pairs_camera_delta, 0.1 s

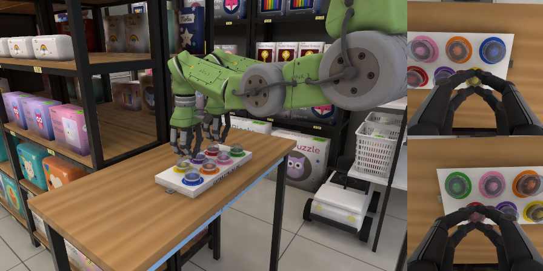R 48 10 945, 2 94 33, -61 27 -74, 0, tips 18 -5 146, 18 8 146, -18 6 146, -18 -7 146. L -49 54 825, 1 94 33, -62 27 -74, 0, tips 19 6 147, 18 -7 147, -18 -6 146, -18 6 146. Base. Camera 403, -2 -94 -33

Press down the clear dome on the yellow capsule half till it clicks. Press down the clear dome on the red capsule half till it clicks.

R: position x=-1 y=+5 z=+3 rotation rx=-0.1 ry=+0.0 rz=-0.2 thumb thumb_x=+0 thumb_y=+2 thumb_z=-2 index index_x=+0 index_y=-4 index_z=-2 middle middle_x=+0 middle_y=-3 middle_z=-2 ring ring_x=+0 ring_y=+3 ring_z=-2 | L: position x=-1 y=+5 z=+3 rotation rx=-0.2 ry=+0.1 rz=-0.1 thumb thumb_x=+0 thumb_y=-4 thumb_z=-2 index index_x=+0 index_y=+5 index_z=-2 middle middle_x=+0 middle_y=+4 middle_z=-2 ring ring_x=+0 ring_y=-4 ring_z=-2 | base forward=+0 left=+0 turn_left=+0.0
